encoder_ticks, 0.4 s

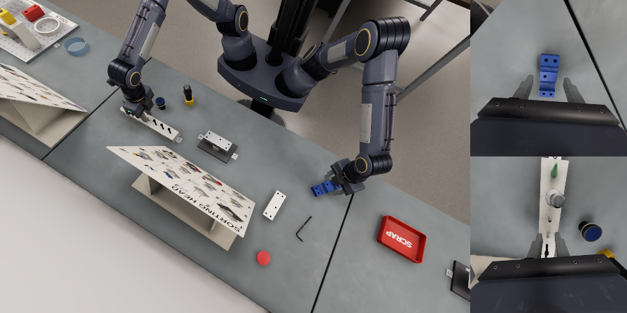R joints 2 43 -4 73 -19 64 -97, 573 -277 909, 0 0 -100, -98 -18 0, 24. L joints 2 33 -43 88 7 54 98, 436 470 903, 0 0 -100, 65 76 0, 62. Torso joints 493. Base. Camera 838 204 1648, -37 -13 -92, -50 86 9
2074,2541,2003,2874,1830,2771,947,24,2067,2419,1559,3052,2130,2662,3167,62,493,0,0,2048

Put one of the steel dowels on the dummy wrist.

2079,2554,2002,2881,1827,2750,949,0,2067,2419,1559,3052,2130,2662,3168,62,493,0,0,2048
